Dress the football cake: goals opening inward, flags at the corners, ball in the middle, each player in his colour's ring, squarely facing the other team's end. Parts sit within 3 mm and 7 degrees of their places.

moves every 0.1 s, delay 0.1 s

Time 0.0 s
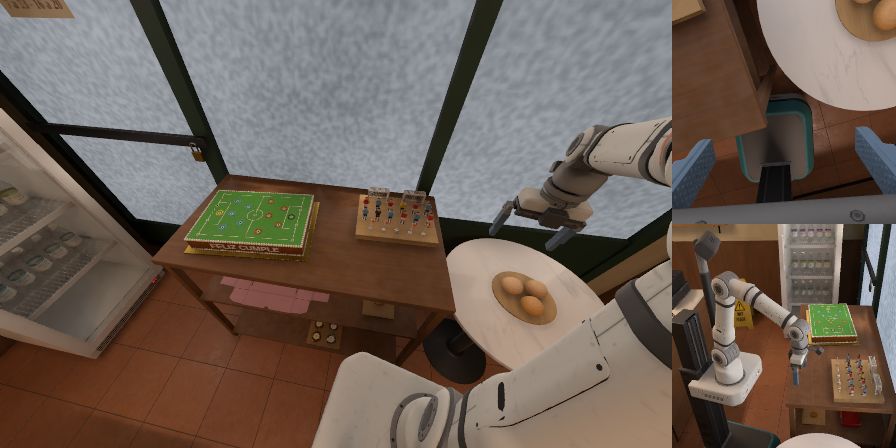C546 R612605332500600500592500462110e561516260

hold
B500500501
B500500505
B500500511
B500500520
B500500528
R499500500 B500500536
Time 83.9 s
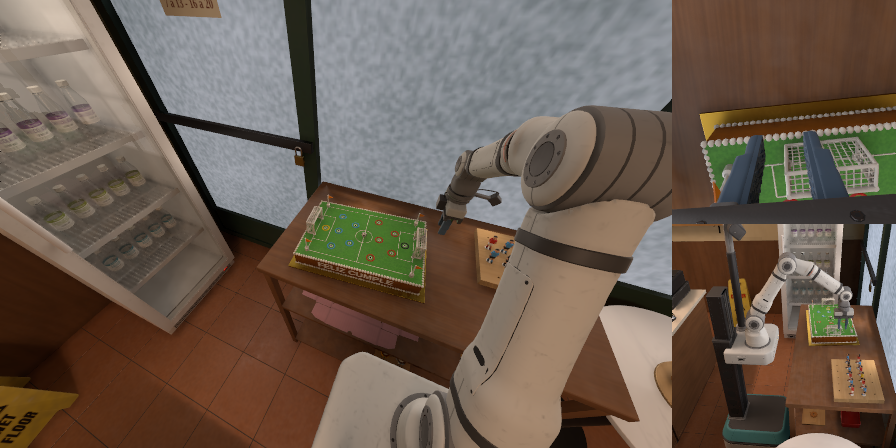C546 R590636368499600500469499405030e565529292

R570504491
R570504491500502499500
R571504491
R571505491
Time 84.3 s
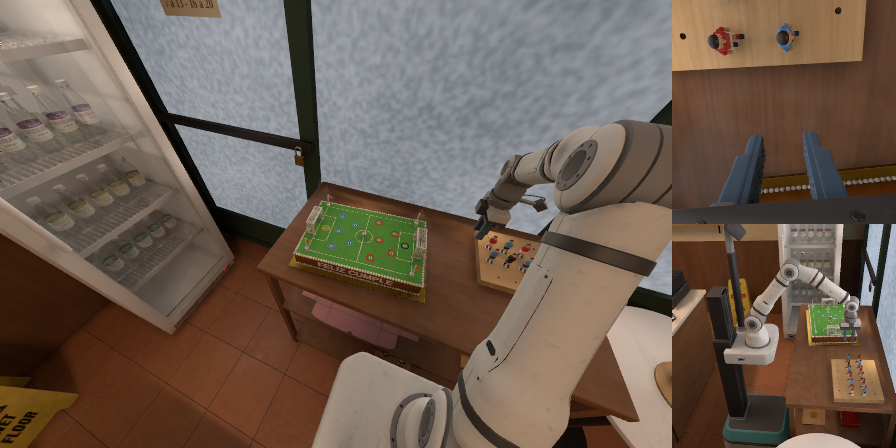C546 R619637364499600500468499405030e578533294

R571505491500501500500
R570506491
R568507491500501499500
R564508491500501499500
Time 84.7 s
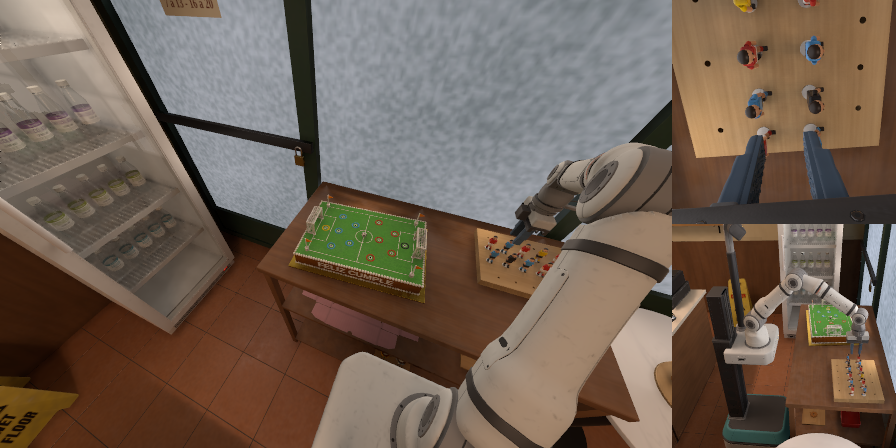C546 R648639360499600499466499406030e593542296

R554508493
R543510494
R526511497
R512511499
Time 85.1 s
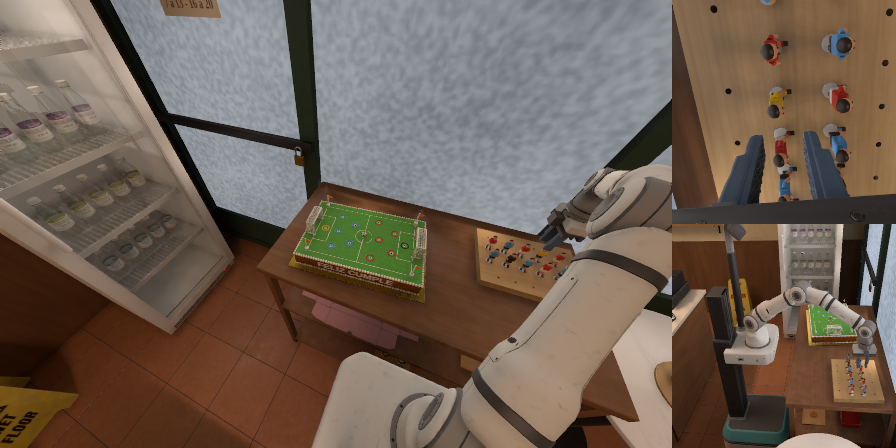C546 R670643357499600499465499406030e606554297

R502507500
hold
hold
R500499500
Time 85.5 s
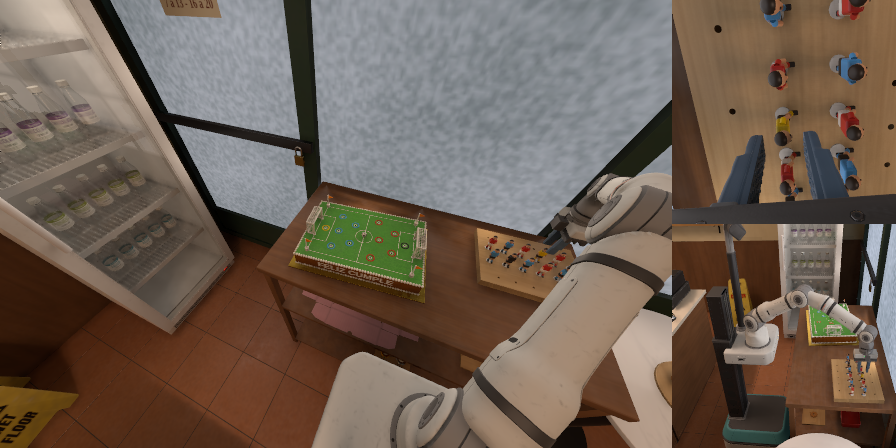C546 R673646357499600499465499406030e609556298

R500501500500501500500
R501506500
R502513500500502500500
R502519499
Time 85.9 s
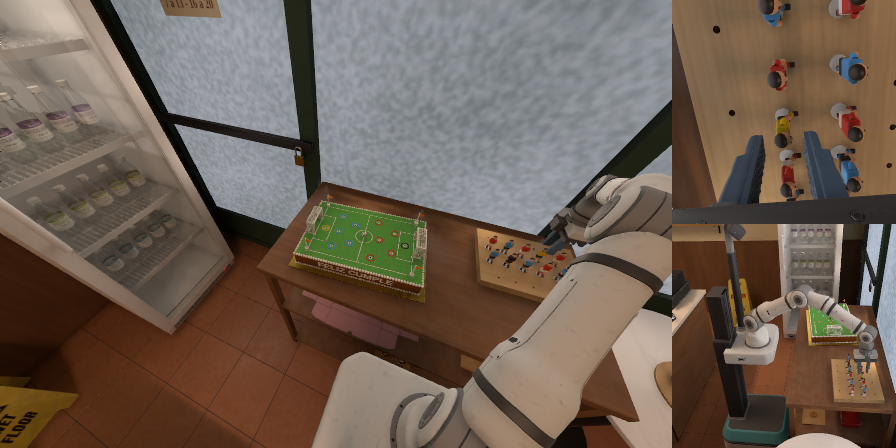C546 R674648357499600499464499407030e609557298

R500522499
R499518500
R500511500500500500480
R500505500
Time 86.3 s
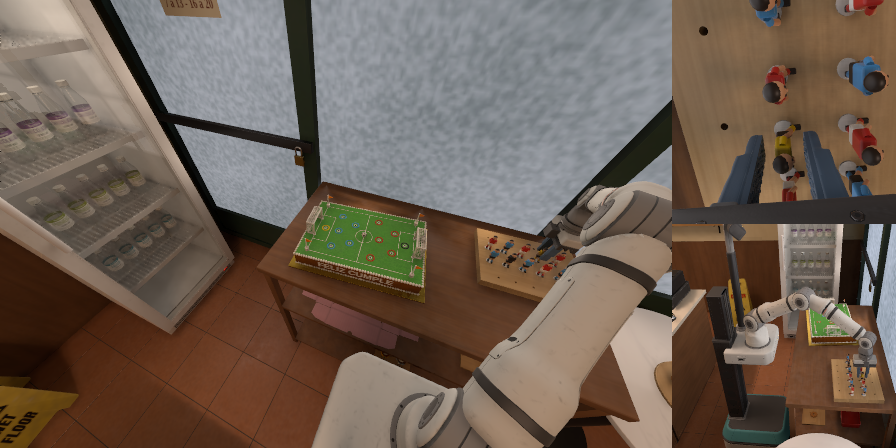C546 R674655357499600499463499407030e610560299

hold
hold
hold
hold
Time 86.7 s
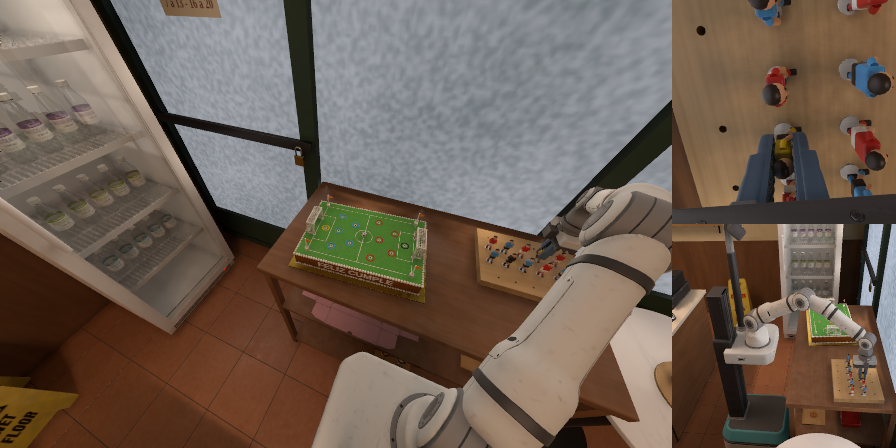C546 R674656357499600499463499407013e611560299

R500498500
R500492500500500500497
R500483500500500500497
R500467500
R498453500
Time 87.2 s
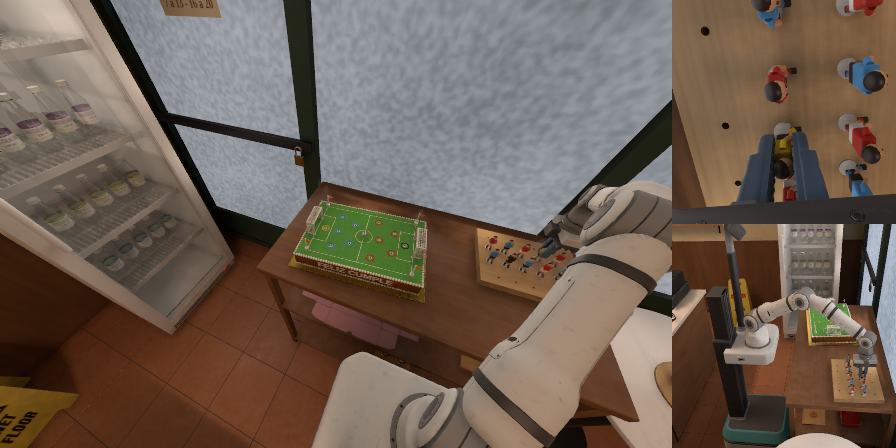C546 R674653357499600499463499407013e610559299

R494442500
R487442501500499500500
R473452504500497500500
R458468507500495500500
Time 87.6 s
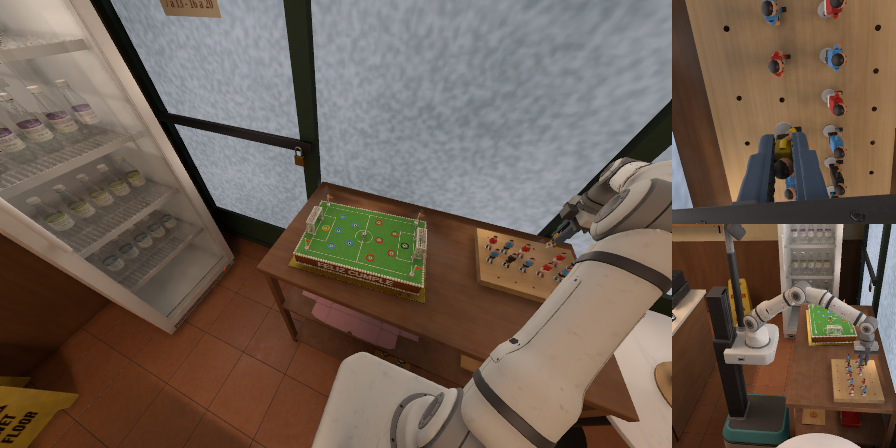C546 R672632357500600500464499407012e605551296

R444482509500493500500
R436491510500491500500
R432496511500488501500
R432497511500485501500
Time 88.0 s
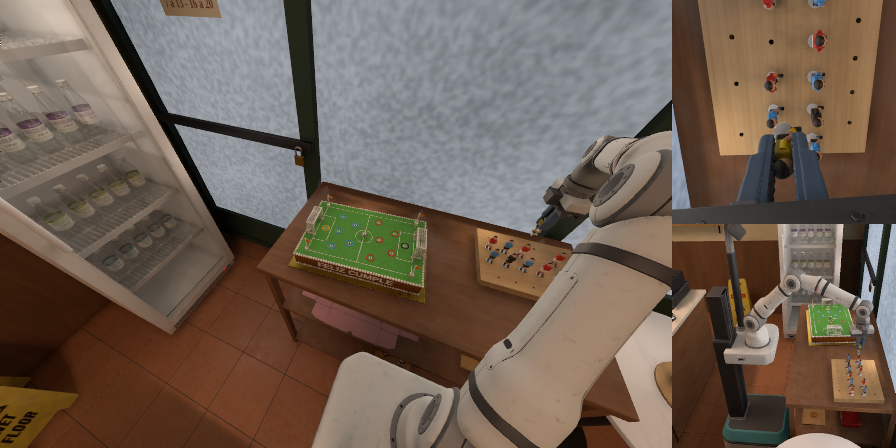C546 R651623361500600500473500404012e592539293

R432497511500483500500
R432497511500482500500
R432497511500482501500
R432498511500482501500
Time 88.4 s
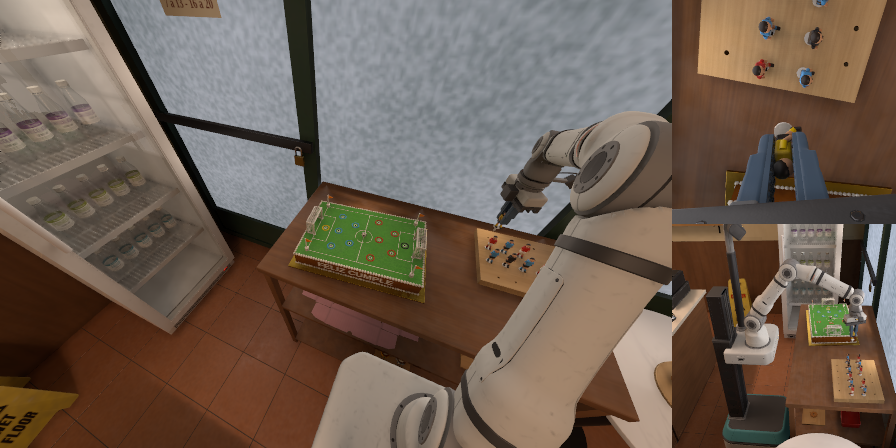C546 R623622365500600500495500400012e577531290

R432498510500482501500
R432497510500482500500
R432497511500482500500
R432497511500481501500
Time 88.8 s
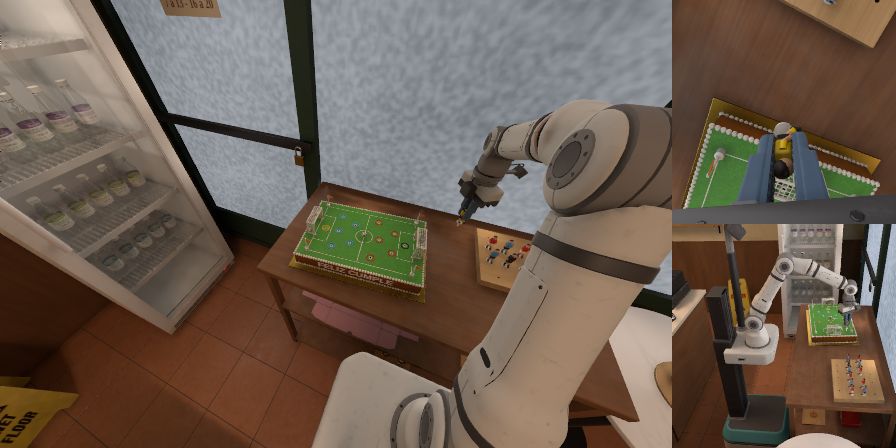C546 R596621370500600500521500402012e565527288

R432497511500481501500
R432497511500482501500
R432498511500482501500
R432498512500482501500
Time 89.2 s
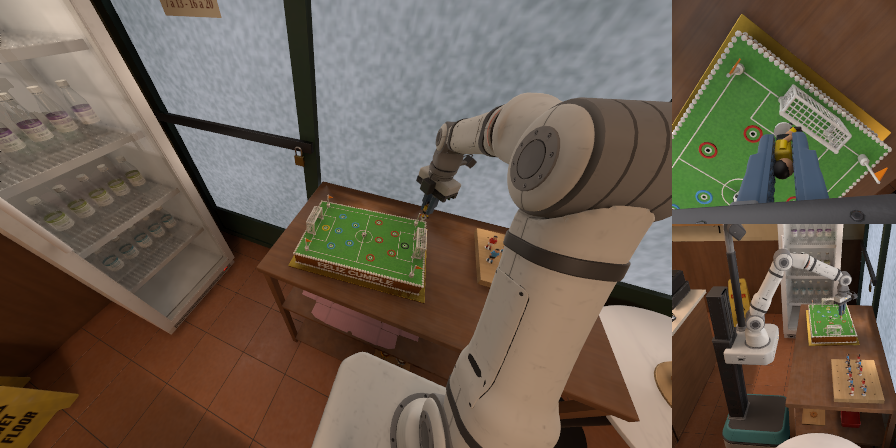C546 R568620374500600500545500411012e555526289

R433498512500482500500
R432497511500482500500
R432498511500481501500
R432498511500481501500
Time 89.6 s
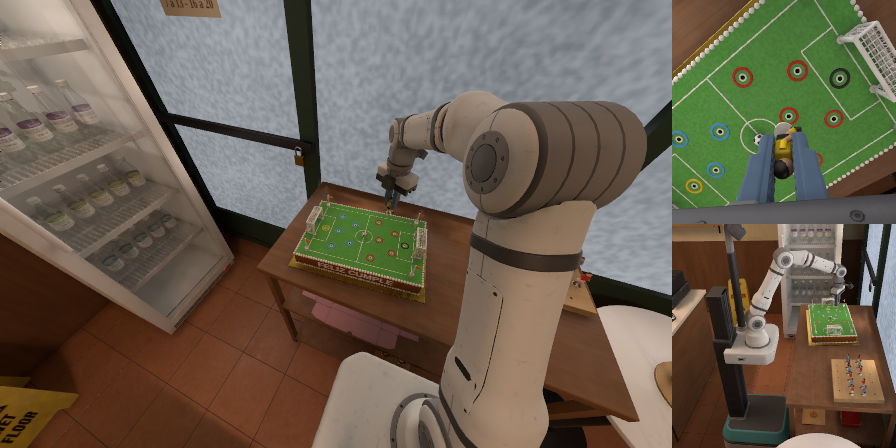C546 R540619379501600499567499425012e545527292

R432500511500482501500
R432501511500482501500
R435504511500482501500
R440510510500484500500
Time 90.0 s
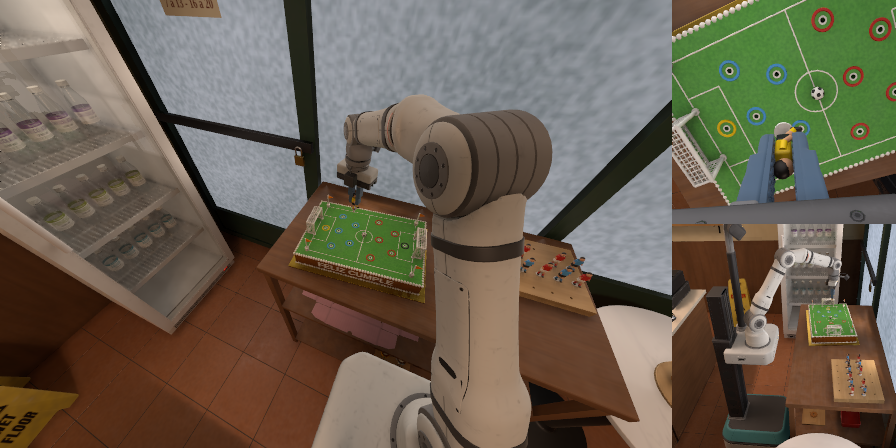C546 R512619383500600499584499445012e534532297

R454523508500486500500
R469534505501488501500
R486539503501491501500
R495537501500493501500
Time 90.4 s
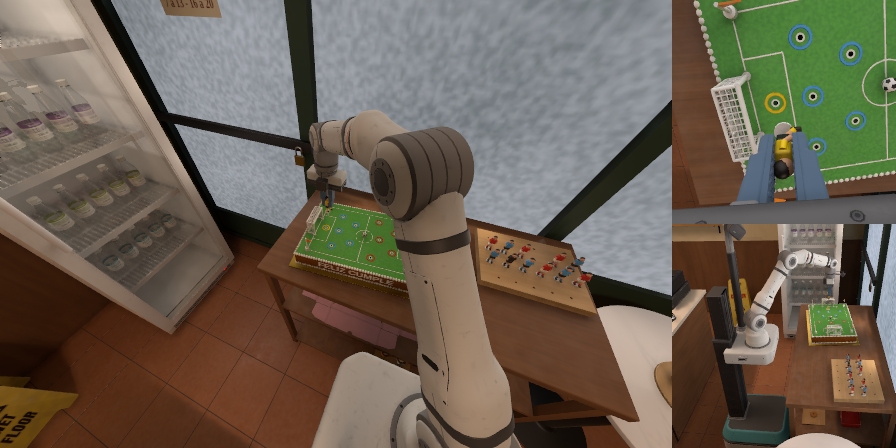C546 R493627386500600499593499464012e525539304

R499528500500495500500
R500518500
R501508500
hold
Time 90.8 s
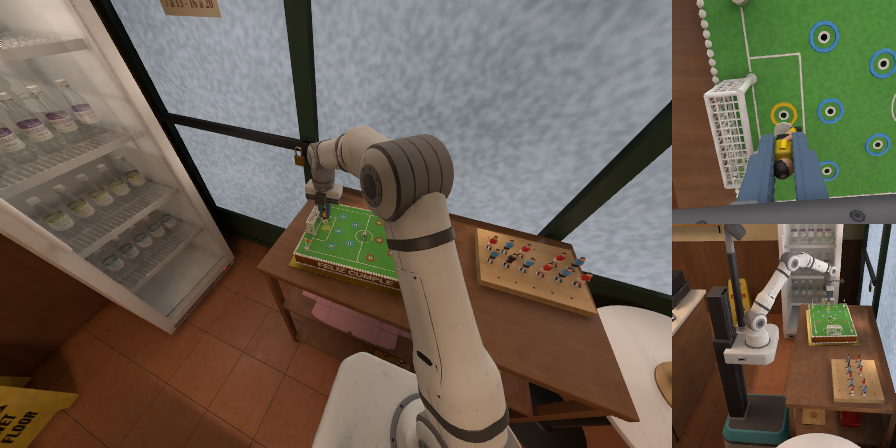C546 R491639387500600499596500471012e522542307

hold
hold
R500502501
R500506502
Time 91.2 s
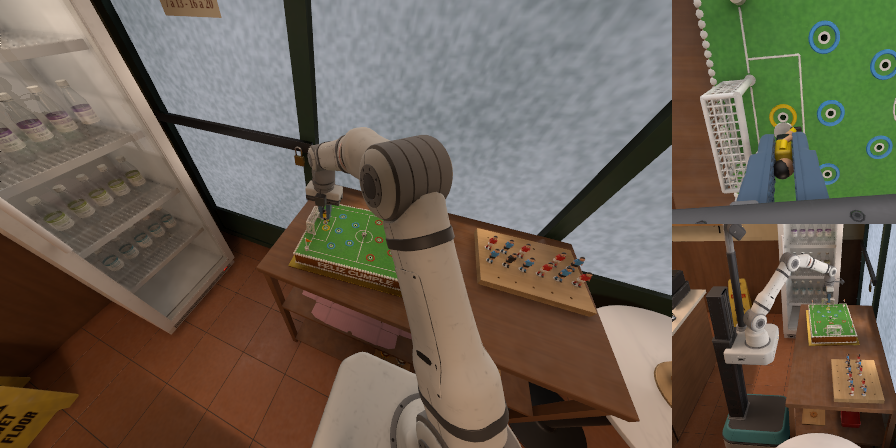C546 R491640387500600500596500471012e522543308

R500510502
R500511500
R500511499
R500511499
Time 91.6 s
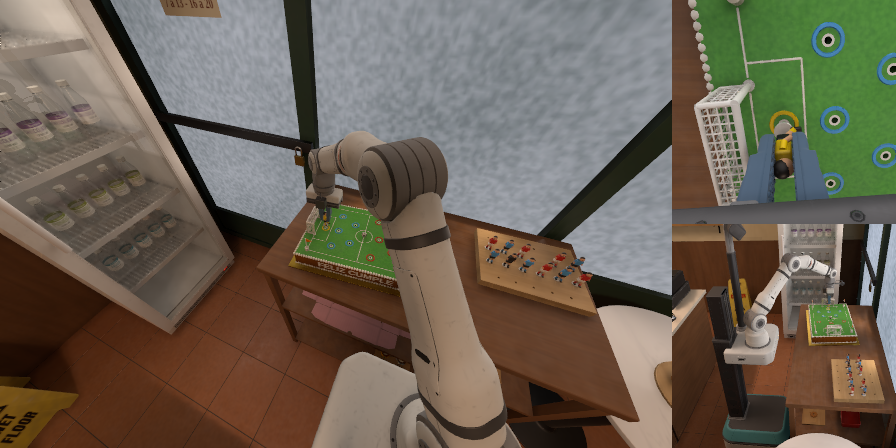C546 R491644387500600500596500471012e522544309

R500509500
R500506500
R500503500
hold
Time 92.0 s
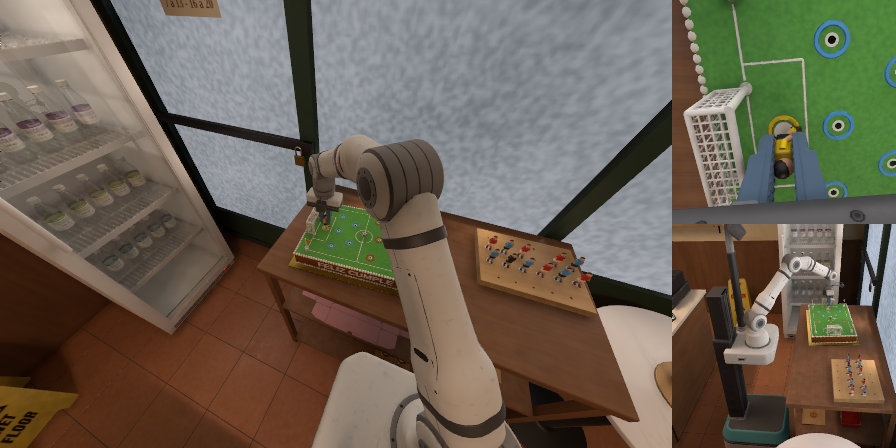C546 R491647387500600500596500471012e522545310

hold
R500500500500500500511
hold
hold
hold
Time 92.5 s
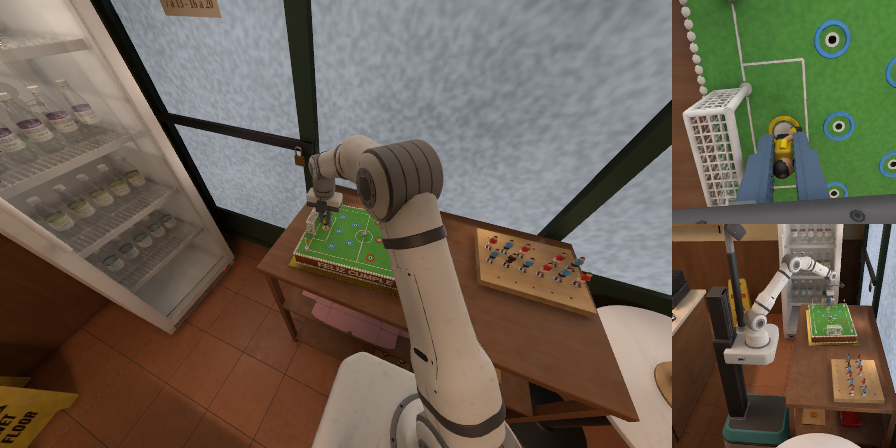C546 R491647387500600500596500471018e521545310

hold
R500499500
R500498500
R500492500
R500483500
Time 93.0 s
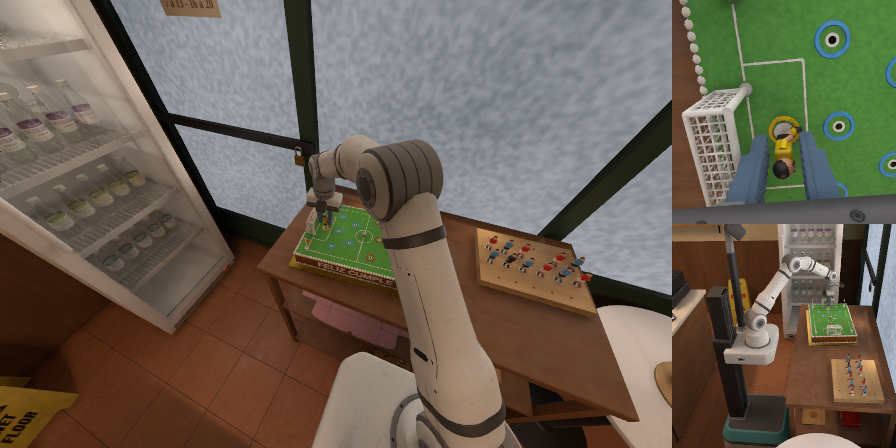C546 R491647387500600500596500471023e522545310

R501467499
R502454499
R508446499
R516449498500501500505
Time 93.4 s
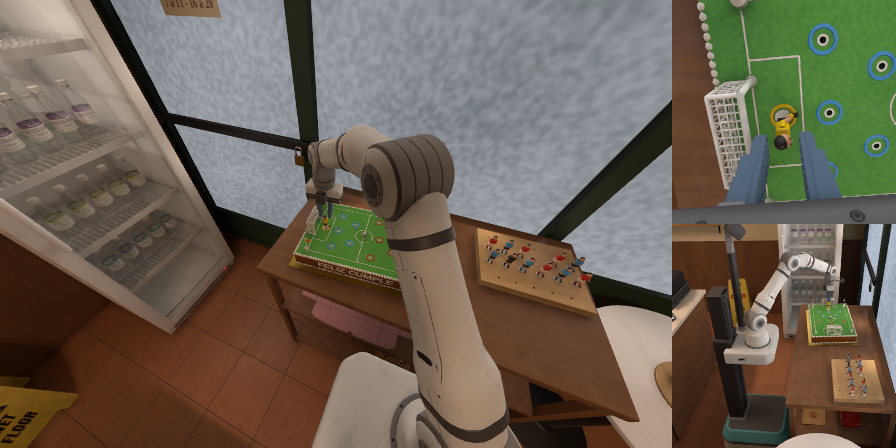C546 R492635387500600500596500471023e523541307

R532464495500504500500
R547481493500507500500
R560496492499510500500
R565503492499514500500
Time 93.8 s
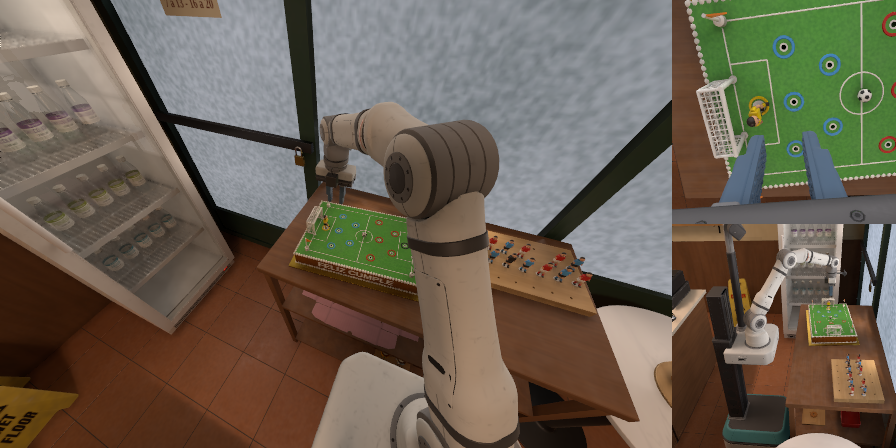C546 R503620386500600500594500466028e530534300

R567508491500518500500
R568509490500520500500
R568510490500522499500
R568510491500522499500
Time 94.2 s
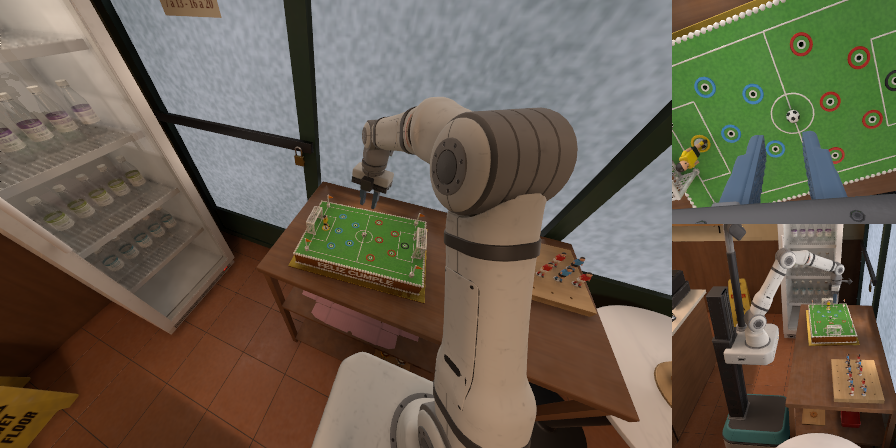C546 R530622382499600500584501445028e542530296

R567511491500522499500
R567510491500522500500
R568511491500523500500
R568511491500523499500
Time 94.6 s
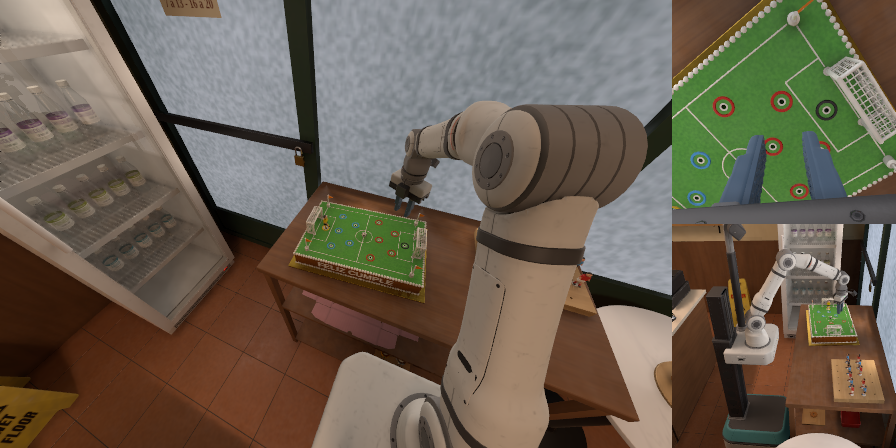C546 R558627378499600500563500422028e552528294

R567511490499522499500
R567510491499522499500
R567511491500522500500
R568511491500522499500
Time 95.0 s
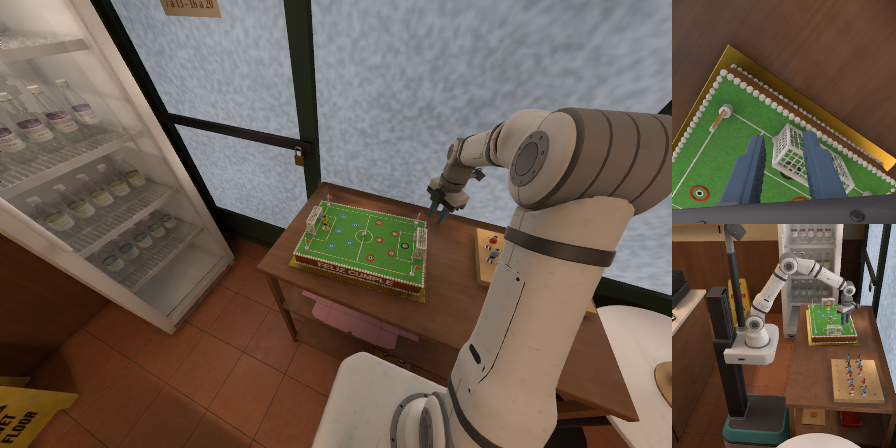C546 R585631374499600499535499406028e563530295

R568511491500522499500
R567510491500522499500
R567511491500523499500
R567511491500522499500
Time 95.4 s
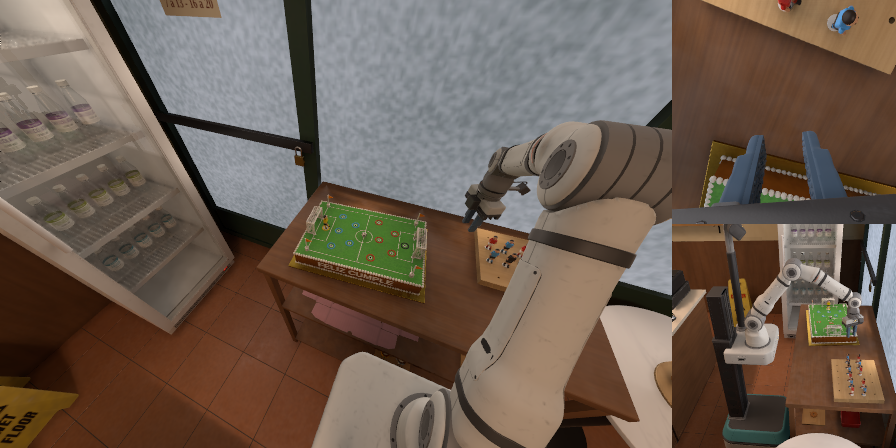C546 R613636371499600499504499400028e576535297

R565511491500520500500
R561511492500518500500
R550511493500514499500
R538512495500510499500
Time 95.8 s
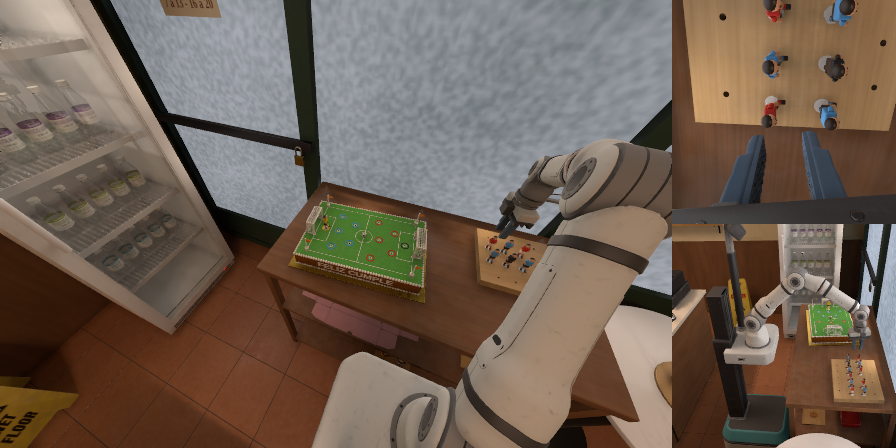C546 R639640367499600499475499403028e590543299

R522512497500506499500
R510511499500504499500
R502506500
hold
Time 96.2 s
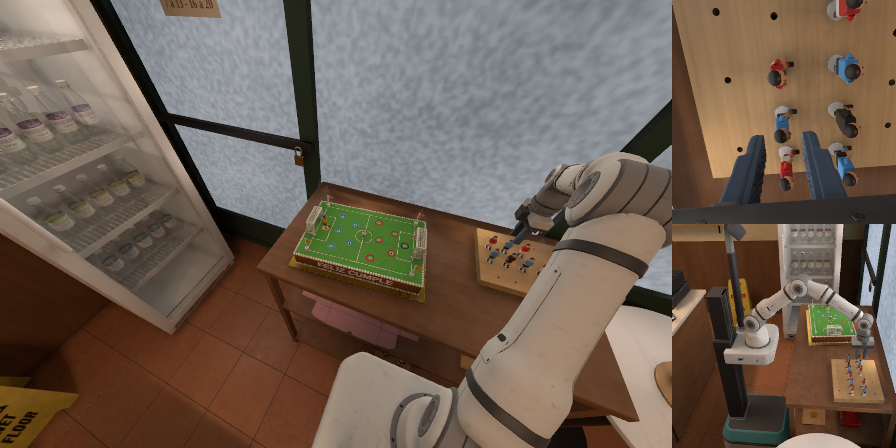C546 R650645366500600499465499406028e596548300

hold
hold
R500500500
R500504500
R501510500
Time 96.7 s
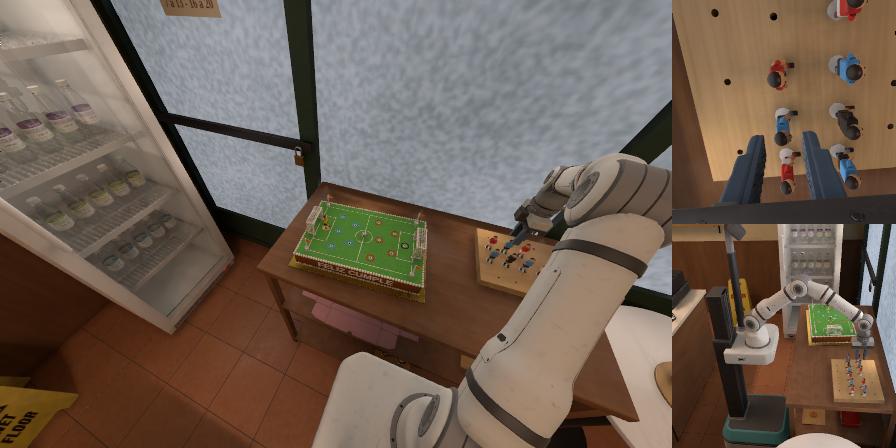C546 R650646366500600499465499406028e596548300

R501517500
R501522500
R500522499
R500516499
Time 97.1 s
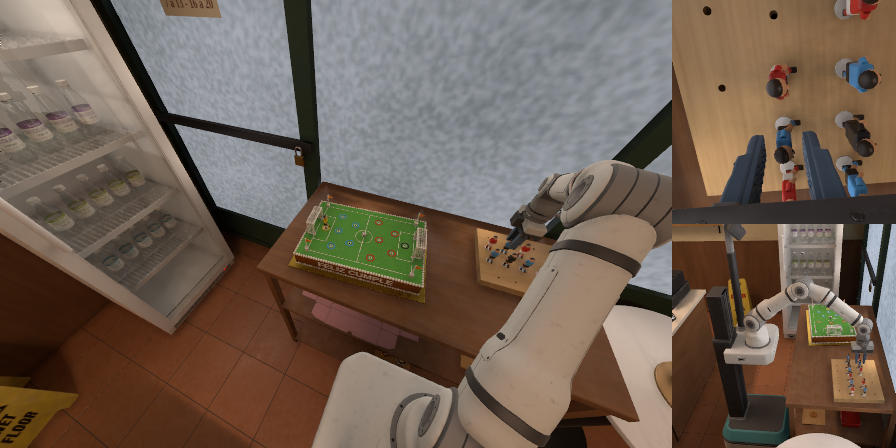C546 R651653366500600499465499406028e597550302

R499508499500500500481
R500503500
hold
hold
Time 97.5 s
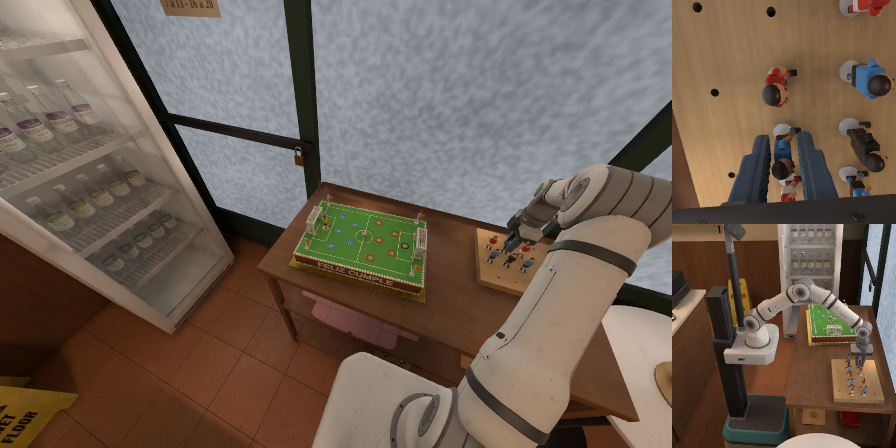C546 R651656366500600499465499406016e598552303

hold
hold
R499495500
R499488500
R499474500
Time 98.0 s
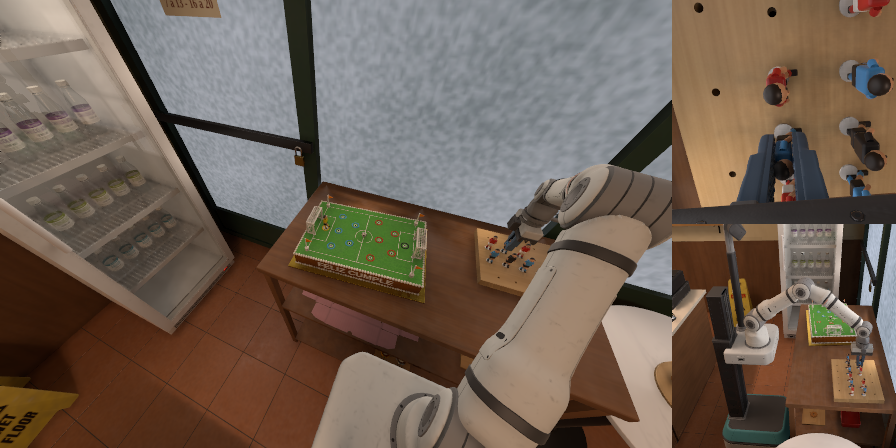C546 R650655365500600499465499406012e598552303

R500458500
R497445500
R492439501500499500500
R480445505500497500500
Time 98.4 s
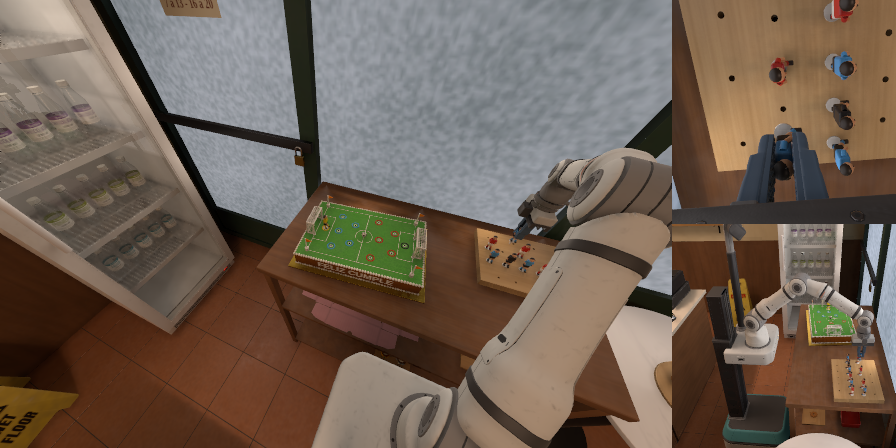C546 R650638366500600499465500406012e595546299

R465459509500494501500
R449476513500490501500
R439489515500486500500
R433497516500481500500
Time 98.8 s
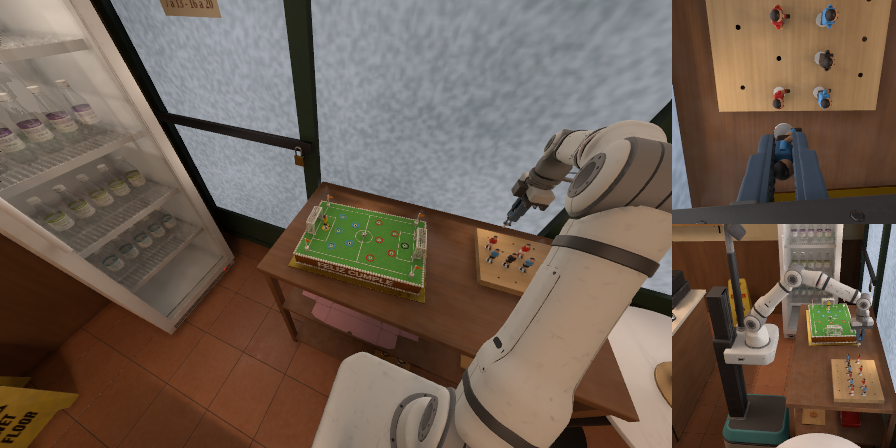C546 R634623370500600500475500403012e586538296

R431500517500478500500
R432501517500477500500
R432502517500476500500
R432501517500476501500
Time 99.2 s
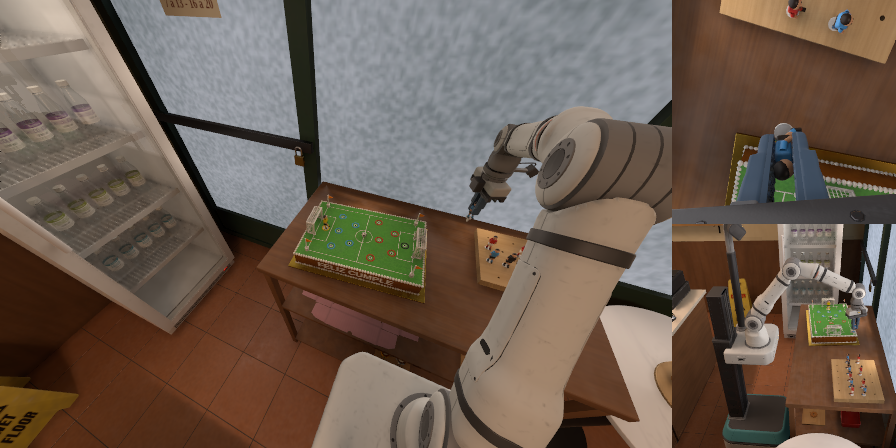C546 R606623377501600500505500400012e573533296

R431502517500476501500
R432502517500476501500
R432503517500475500500
R432503518500475500500
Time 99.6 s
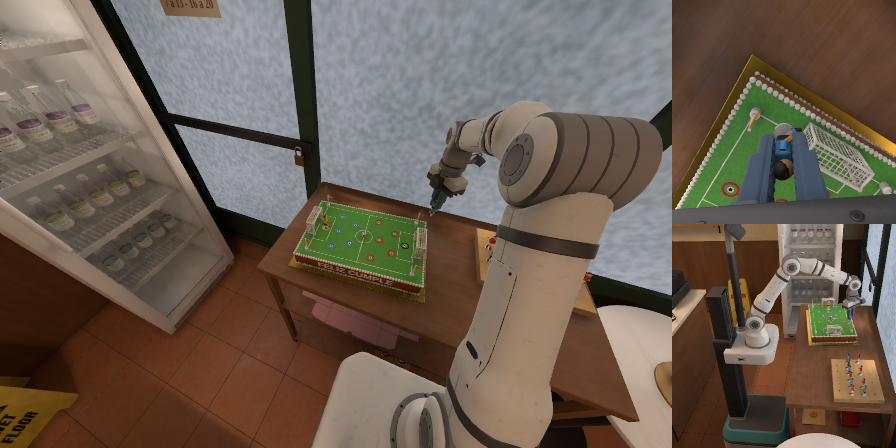C546 R579624384500600500538499408012e561532298

R432504518500476501500
R432504517500476501500
R432505517500476501500
R432507517500476500500
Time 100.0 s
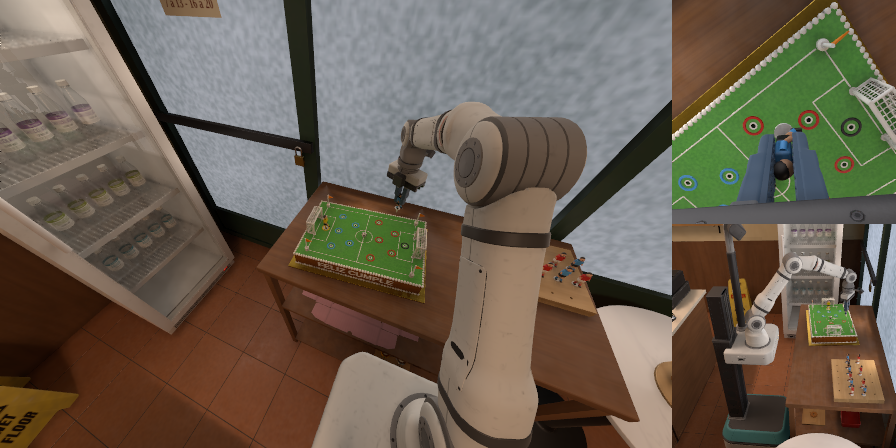C546 R551625391501600499568499426012e550534303

R433510517500476500500
R435514516500477501500
R438517515500479501500
R446520514500482501500
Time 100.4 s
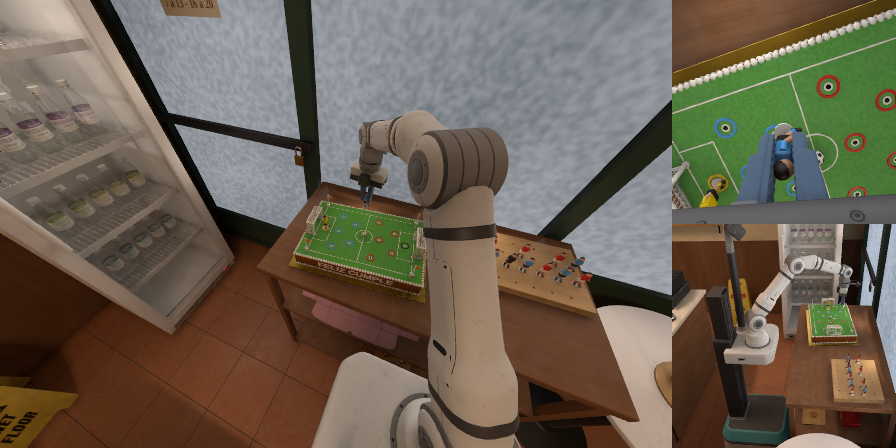C546 R524630398501600499588499453012e539540310

R457521511500485500500
R471519507501490500500
R485515504501494501500
R494510502
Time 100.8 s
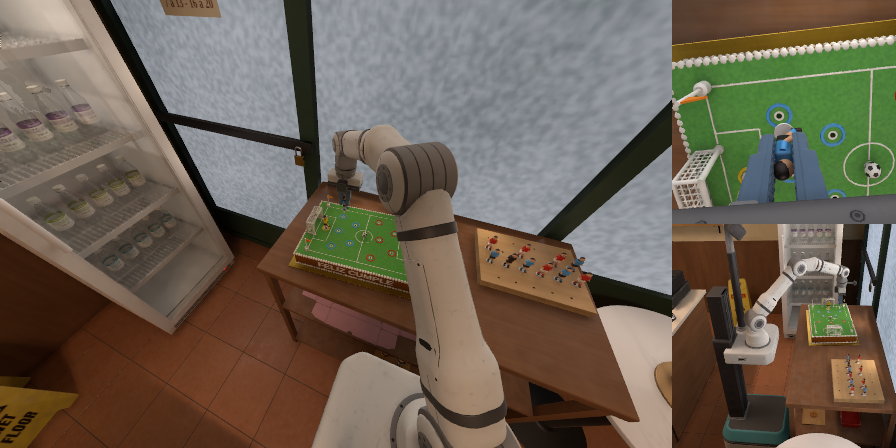C546 R508638402501600500595499470012e530549316

hold
hold
hold
hold
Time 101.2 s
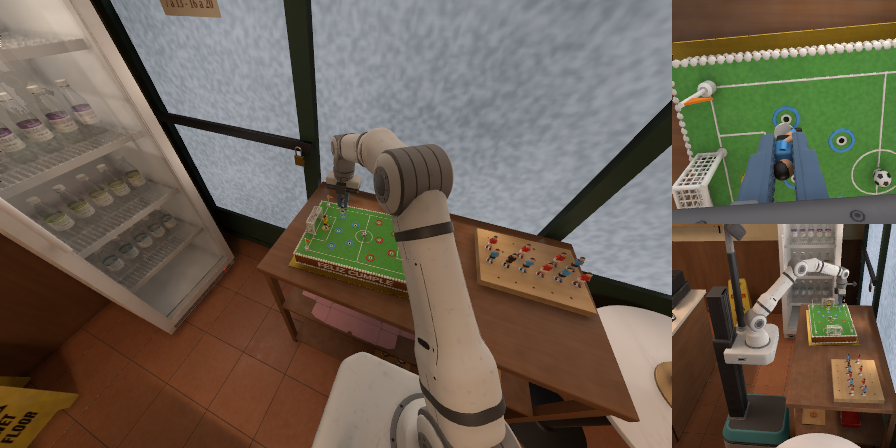C546 R507640402500600500596500471012e529550317

hold
R501502499
R502506499
R502509500
R501512500
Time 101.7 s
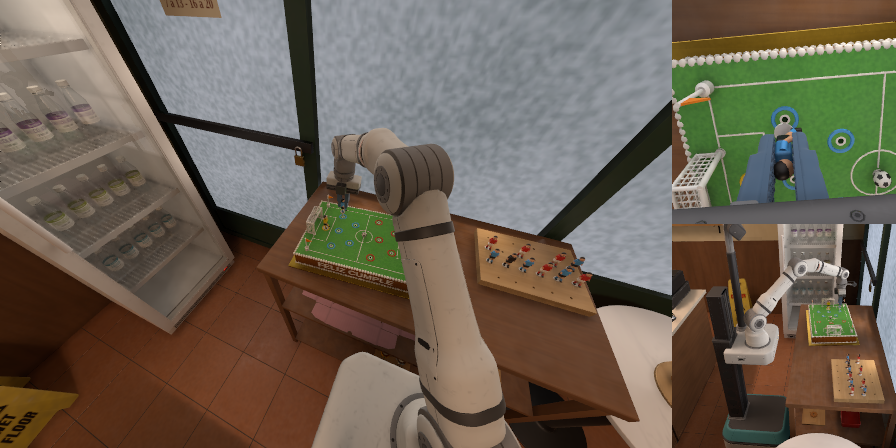C546 R507641402500600500596500471012e529550317

R500512500
R500511500
R500508500
R500506500
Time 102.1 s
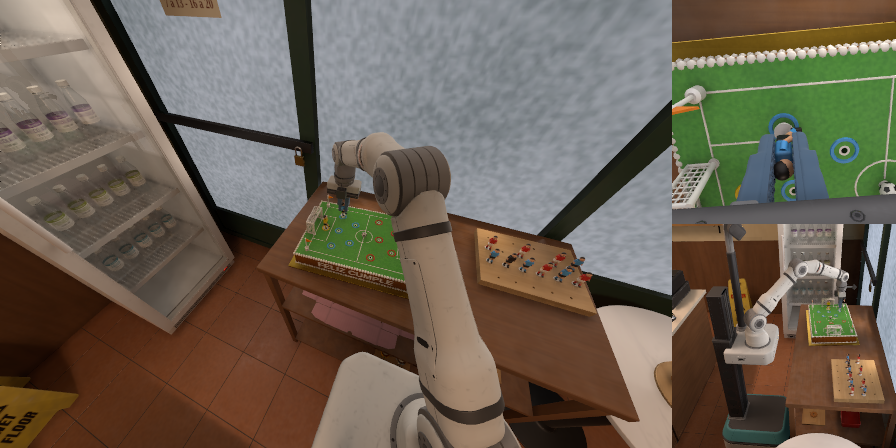C546 R508646402500600500596500471012e529552318

hold
hold
hold
R500499499500500500511
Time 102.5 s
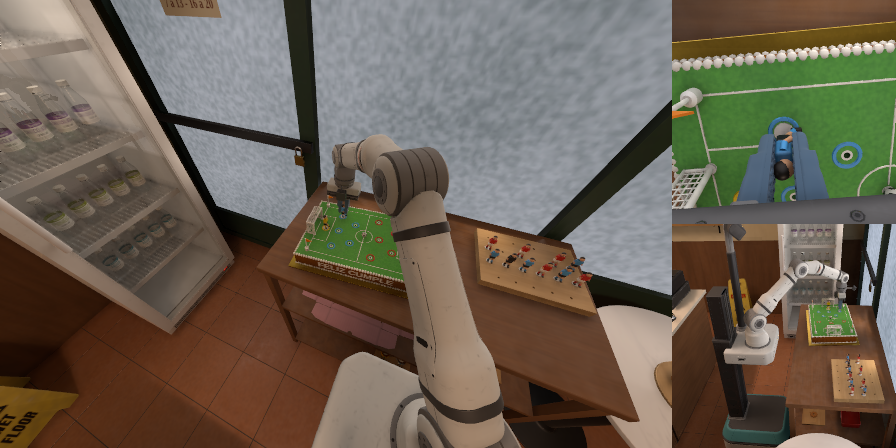C546 R508647402500600500596500471012e529552319

hold
R500500500
hold
R500499500
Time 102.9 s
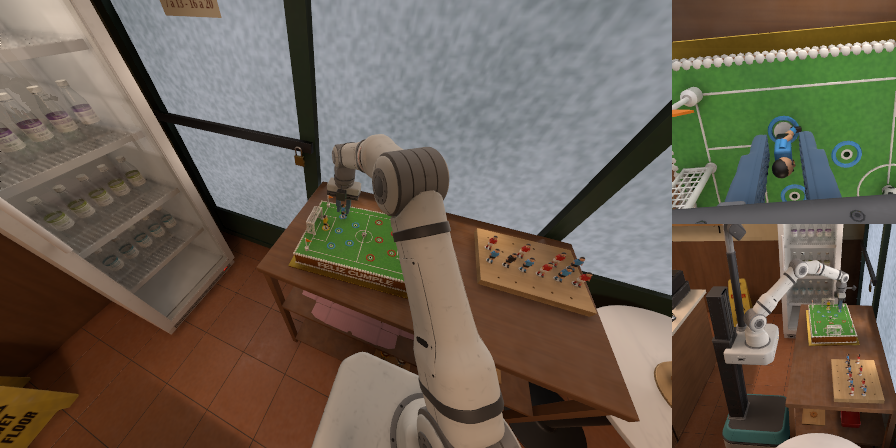C546 R508647402500600500596500471023e529552319

R500492500
R500482499
R501466499
R502453499
